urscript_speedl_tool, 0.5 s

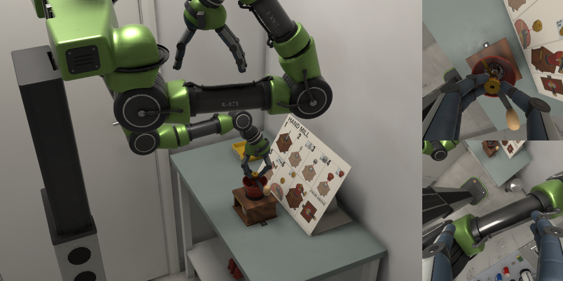R -20 477 1066, 5 100 3, 98 -4 -18, 126, tips 0 -75 146, 12 74 147, -12 74 147. L 122 1137 1549, -6 100 1, 98 6 -16, 19, tips 0 20 145, 12 -15 146, -12 -17 147. Base. Camera 2103, -2 54 84, 100 4 0

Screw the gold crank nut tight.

speedl(in_tool([0.000, 0.001, 0.000, 0.00, 0.00, 0.00]), a=5) # right
rq_move(0) # right
set_thumb([0.000, 0.000, 0.000]) # right
set_index([0.000, 0.000, 0.000]) # right
set_middle([0.000, 0.000, 0.000]) # right
speedl(in_tool([-0.003, -0.001, -0.001, 0.00, 0.11, 2.02]), a=5) # left
rq_move(249) # left
set_thumb([0.000, -0.011, -0.006]) # left
set_index([0.000, 0.008, -0.004]) # left
set_middle([0.000, 0.007, -0.003]) # left
set_base([0.000, 0.000, 0.000])
